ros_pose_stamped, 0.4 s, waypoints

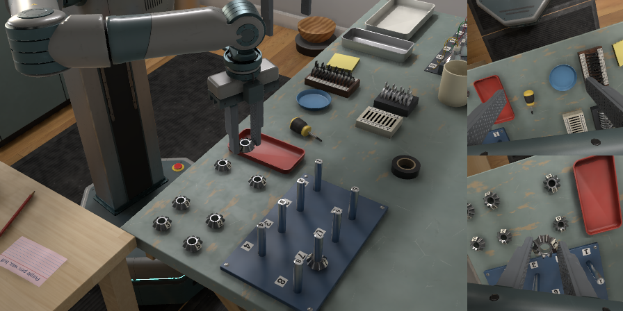R 659 -165 145, -1 0 -100, 26 96 -1, 39. L 499 154 244, 0 0 -100, 0 100 0, 128. Camera 1285 -795 843, -56 53 -64, 71 70 -4
right_pose: {position: {x: 0.6588, y: -0.1655, z: 0.1448}, orientation: {x: -0.134, y: -0.991, z: 0.003, w: 0.005}}
right_gripper: {position: 0.0393}
left_pose: {position: {x: 0.4991, y: 0.1545, z: 0.2437}, orientation: {x: 0.001, y: -1.000, z: 0.000, w: 0.001}}
left_gripper: {position: 0.1280}

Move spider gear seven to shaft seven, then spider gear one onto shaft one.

right_pose: {position: {x: 0.7583, y: -0.0695, z: 0.1355}, orientation: {x: -0.134, y: -0.991, z: 0.002, w: 0.001}}
right_gripper: {position: 0.0293}
left_pose: {position: {x: 0.4992, y: 0.1547, z: 0.2435}, orientation: {x: 0.001, y: -1.000, z: 0.000, w: 0.001}}
